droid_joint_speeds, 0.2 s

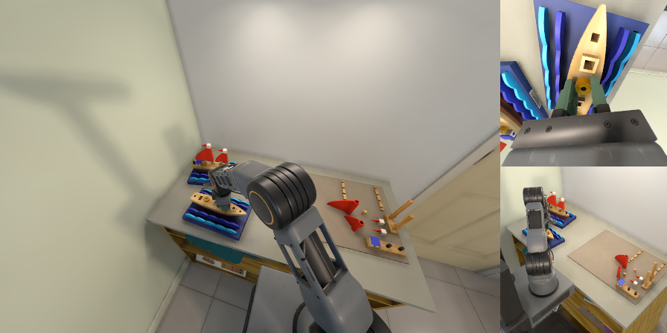R joints -52 41 91 0 47 124, 371 402 912, 0 0 -100, -95 -31 0, 24. Torso joints 526. Base. Camera 18 189 1555, 67 19 -71, 27 -96 0

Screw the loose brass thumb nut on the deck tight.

[0.01, 0.01, -0.02, 0.04, 0.03, 2.18, 0.98, 0.000, 0.000, 0.000, 0.00]
